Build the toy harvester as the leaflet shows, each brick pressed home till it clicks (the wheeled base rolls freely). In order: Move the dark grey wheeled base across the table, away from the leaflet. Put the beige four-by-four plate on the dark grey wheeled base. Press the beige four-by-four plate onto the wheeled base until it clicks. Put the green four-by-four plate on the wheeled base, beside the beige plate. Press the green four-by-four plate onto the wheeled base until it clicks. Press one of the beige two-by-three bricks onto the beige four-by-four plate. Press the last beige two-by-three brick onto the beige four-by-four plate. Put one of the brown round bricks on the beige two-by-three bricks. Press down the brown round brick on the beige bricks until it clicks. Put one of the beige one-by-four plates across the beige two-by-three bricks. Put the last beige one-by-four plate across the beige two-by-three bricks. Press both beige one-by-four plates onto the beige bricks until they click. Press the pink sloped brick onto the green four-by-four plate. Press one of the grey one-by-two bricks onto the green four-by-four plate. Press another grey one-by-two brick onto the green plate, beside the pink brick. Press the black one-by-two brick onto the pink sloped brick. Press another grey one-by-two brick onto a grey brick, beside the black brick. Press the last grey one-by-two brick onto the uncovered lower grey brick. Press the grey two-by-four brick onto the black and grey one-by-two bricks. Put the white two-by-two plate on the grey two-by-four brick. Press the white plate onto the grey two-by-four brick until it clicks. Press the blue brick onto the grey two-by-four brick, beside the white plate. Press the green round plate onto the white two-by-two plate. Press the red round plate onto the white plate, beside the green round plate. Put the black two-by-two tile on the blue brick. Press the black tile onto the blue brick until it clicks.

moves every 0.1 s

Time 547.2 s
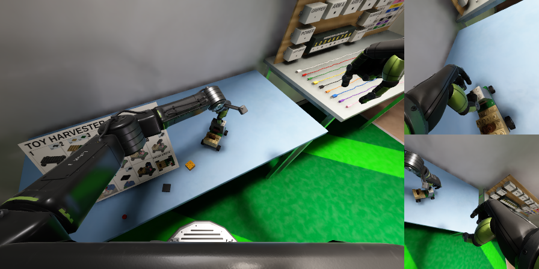C554 R587560325500600500483500598027t515517624i515576625m506543574r490541566l479539560e630552250 L521638371499600497457497410015t517475609i517434608m506457574r490460566l479461560e447582307 E500554

L499471499t500497498
L500460499t500497498
L499453499
L499450499t500499499e499474509
L499449499
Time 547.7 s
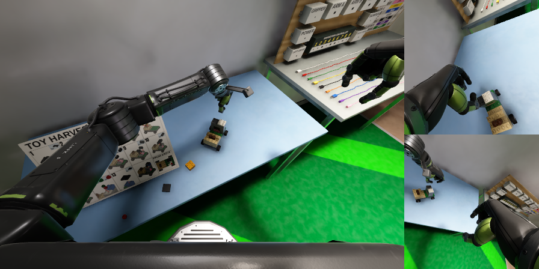C554 R587560325500600500483500598027t515517624i515576625m506543574r490541566l479539560e630552250 L521617371499600497457497410012t517472607i517434608m506457574r490460566l479461560e445573311 E500554

L499449499
L499451499
L500454499
L500460499
L499469500
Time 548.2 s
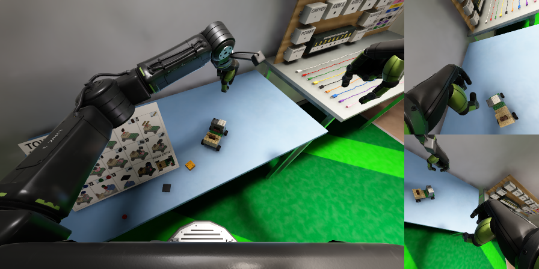C554 R587560325500600500483500598027t515517624i515576625m506543574r490541566l479539560e630552250 L521593371499600497457497410012t517472606i517434608m506457574r490460566l479461560e446561313 E500554

L498480500
L498491499
L499497498500499500500
hold
hold
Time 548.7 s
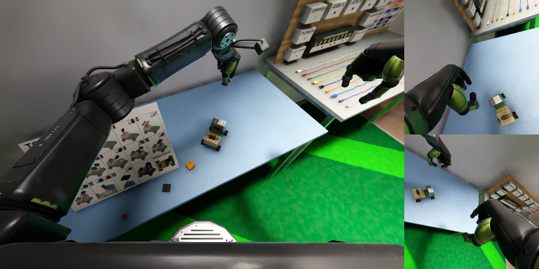C554 R587560325500600500483500598027t515517624i515576625m506543574r490541566l479539560e630552250 L521588371499600497458497409012t517472606i517434608m506457574r490460566l479461560e446558314 E500554

L499499499 B502503500
B507512500
B515524500
B523536501
B528544501
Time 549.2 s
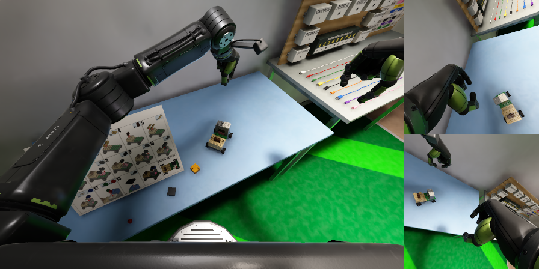C554 R586560326499600500483500598027t515517624i515576625m506543574r490541566l479539560e627553253 L520587372498600497458497409012t517472606i517434608m506457574r490460566l479461560e443558315 E500554

B531549501
B531550501
B529546501
B525539500
B519529500
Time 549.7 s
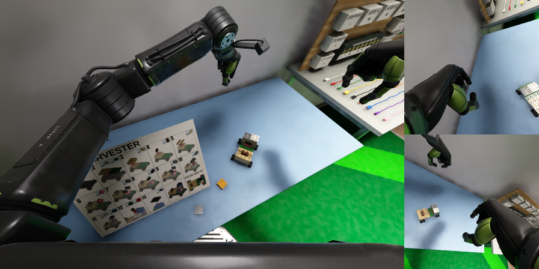C554 R588560325500600500482500598027t515517624i515576625m506543574r490541566l479539560e632552248 L522588371499600497458497409012t517472606i517434608m506457574r490460566l479461560e448558313 E500554

B511518500
hold
hold
hold
hold
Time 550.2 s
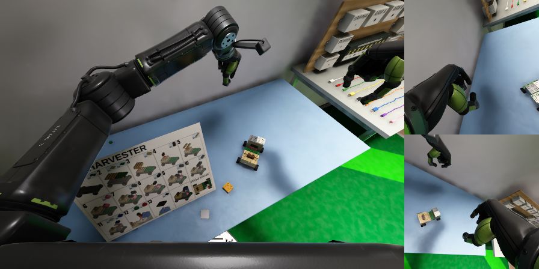C554 R587560325500600500483500598027t515517624i515576625m506543574r490541566l479539560e630552249 L522587371498600497458497409012t517472606i517434608m506457574r490460566l479461560e446558314 E500554

hold
hold
hold
hold
hold
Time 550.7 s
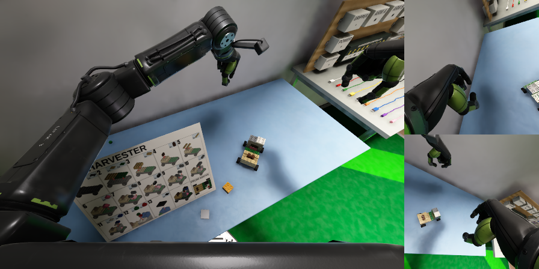C554 R587560325500600500483500598027t515517624i515576625m506543574r490541566l479539560e631552249 L521588371499600497458497409012t517472606i517434608m506457574r490460566l479461560e447558313 E500554

hold
Lt500500501i500499501
Lt501504506i499493509m499499508
Lt501517516i499480516m499493527
L498499499t500531517i504467515m498467546
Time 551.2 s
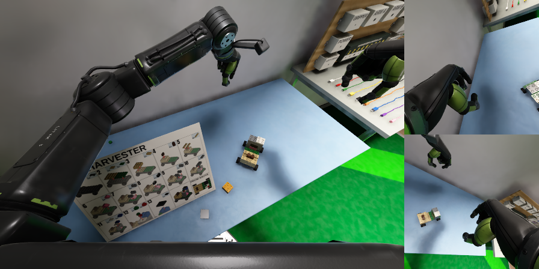C554 R587560325500600500483500598027t515517624i515576625m506543574r490541566l479539560e630552250 L521588371499600497458497409021t518477613i516426618m505456584r490460566l479461560e446558314 E500554

Lt500533510i504471507m501443541
Lt498524501i503483500m502451524
Lt498512498i504493498m501469504
Lt498505499m500486500
hold
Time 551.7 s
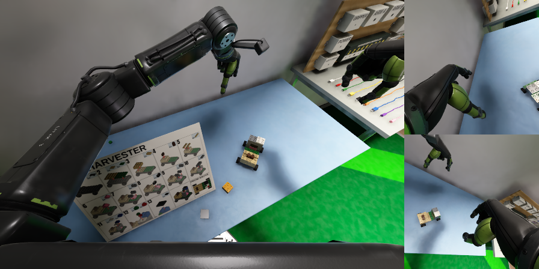C554 R587560325500600500483500598027t515517624i515576625m506543574r490541566l479539560e630552250 L521588371499600497458497409096t516511623i522396625m507400625r490460566l479461560e446558314 E500554

Lm500495500
hold
hold
L490504495500501500500t500487501i500506500m500508500
L479510490499502499500t500484501i500510500m500512500
L466517486499503499500t500485501m500512500
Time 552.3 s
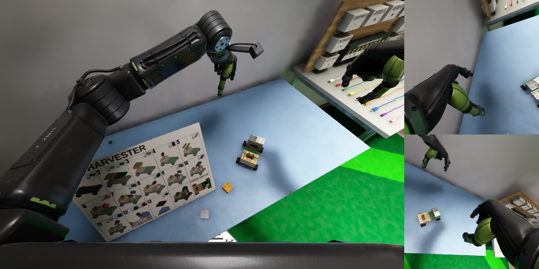C554 R587560325500600500483500598027t515517624i515576625m506543574r490541566l479539560e630552250 L517590370499600497457496410085t516502624i523404626m506400625r490460566l479461560e441561313 E500554

L458520483499504499500t499488500i500509499m500512500
L454523481498505498500t499493500i500510500m500512500
L454524480498506498500t500494500i500504500m500511500
L454524480498507498500i500505500m500505500
L454524481497508498500t500497500i500501500m500500499e453514477
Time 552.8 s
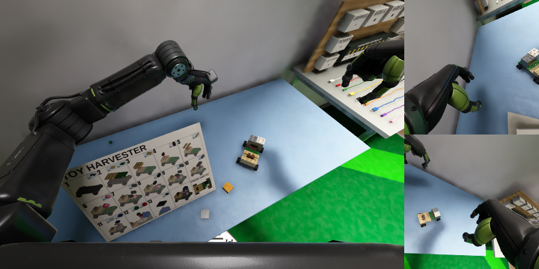C554 R587560325500600500482500598027t515517624i515576625m506543574r490541566l479539560e631552250 L494602360501600495448496415059t515490624i523415626m506417625r490460566l479461560e415572306 E500554

L453524481497508498500t500492500i500504500m500502500r500500498l500500498e455509475
L453524481498508498500t500498500i500501500r499500500l500500499e457510471
L453524481498508498500t500492500i500505500m500506500r500500498l500500498
L453524481497508497500t500504500i501500500m500500501r500500501l500500501
L453523481498509497500m500499500
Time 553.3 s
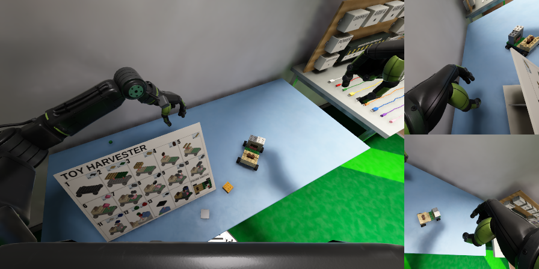C554 R587560325500600500482500598027t515517624i515576625m506543574r490541566l479539560e631552250 L470616350504599490435495424048t515483625i523420626m506420625r490460565l478461558e392577290 E500554

L453524481498509497500i500498500
L453524481498508497500t500502500
L453524481498508497500
L454524482498508497500
L454524482498508498500
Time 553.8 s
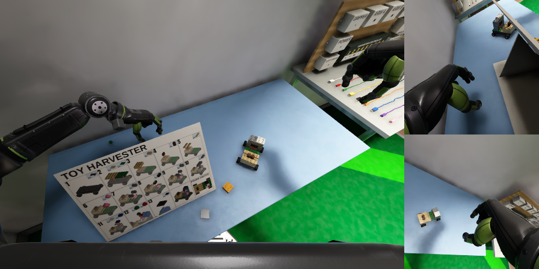C554 R588560325500600500483500598027t515517624i515576625m506543574r490541566l479539560e631552250 L445629341508599486424497435055t515488624i523418626m506418625r490460566l478461560e378578272 E500554

L454524481499507498500
L453524481499507498500
L454525481499506498500
L455525482499506498500
L459524483499505498500
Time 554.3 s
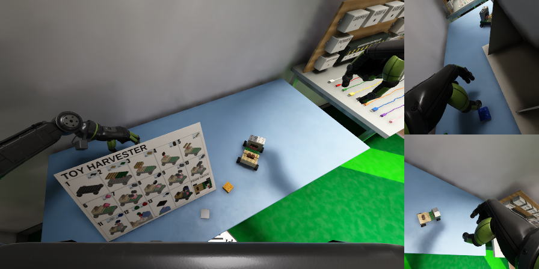C554 R588560325500600500483500598027t515517624i515576625m506543574r490541566l479539560e631552250 L420643331510598483416499445055t515488624i523418626m506418625r490460566l478461560e372576259 E500554

L465522485500504499500
L477519489500502500500e499500496
R500499499 L487515494
L495508498
hold
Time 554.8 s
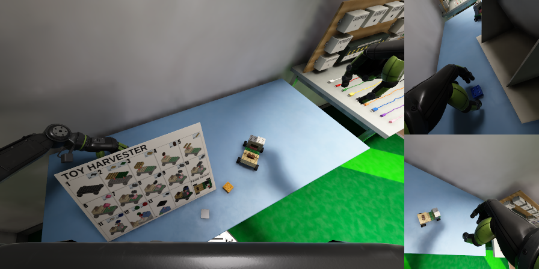C554 R588560326500600500483500598027t515517624i515576625m506543574r490541566l479539560e631552250 L409653326511598482415500448055t515488624i523418626m506418625r490460566l478461560e372578257 E500554

hold
hold
L500499499
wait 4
L501499499
hold
hold
hold
L501504501t500495500i500505500m500505500
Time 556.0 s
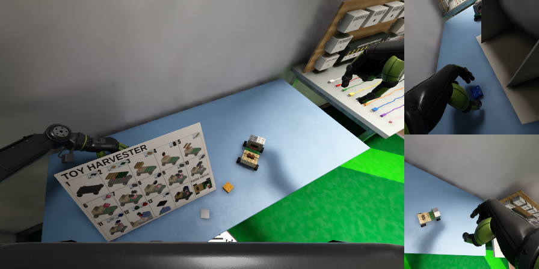C554 R588560325500600500483500598027t515517624i515576625m506543574r490541566l479539560e631552250 L410653326511598482415500448055t515488624i523418626m506418625r490460566l478461560e372578257 E500554

L502509503
L502512502500501500500t500495500i500505500m500505500
L501512500t500496500i500505500m500505500
L501511499t500496500i500505500m500505500
L500509499t500496500i500505500m500505500
